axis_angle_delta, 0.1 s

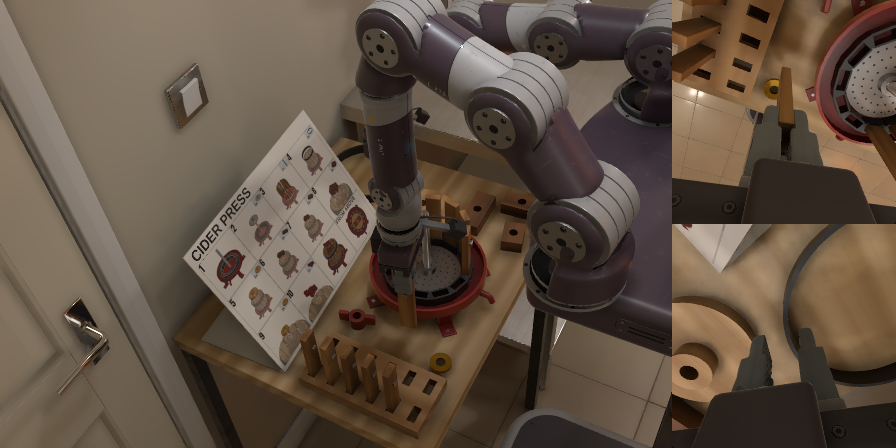R 568 -198 59, 0 1 -100, 91 -42 0, 25. L 339 153 209, 0 0 -100, 20 -98 0, 11. Base. Camera -87 859 1219, 43 -55 -72, -85 -51 -12

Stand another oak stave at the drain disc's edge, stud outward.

right position: 0.0 0.0 0.0
left position: 2.9 -3.7 -0.1; rotation: 0.00 -0.02 -1.00 26.5; gripper: 0.0
base: 0.0 0.0 0.0
